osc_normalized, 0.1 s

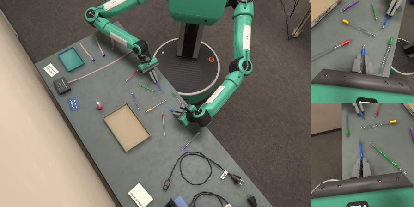R 523 -170 15, 54 50 -68, 68 -73 0, 6. L 711 -18 16, -34 -63 -70, -88 47 0, 10. Camera 1372 -21 1472, -43 -8 -90, -17 99 0

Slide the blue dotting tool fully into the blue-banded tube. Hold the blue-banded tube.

[0.000, 0.000, 0.000, 0.000, 0.000, 0.000, 1.00, 0.000, 0.000, 0.000, 0.000, 0.000, 0.000, 0.85]
